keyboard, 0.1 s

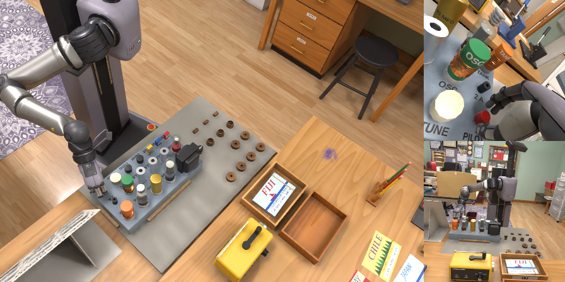R -243 997 477, 2 100 -1, 40 -1 -91, 24, tips 12 21 105, 20 57 105, 5 57 105, -8 34 51. Base. Camera 1089, 9 82 56, 99 -11 0

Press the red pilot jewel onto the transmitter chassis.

> a2 w6 ring 0 0 2
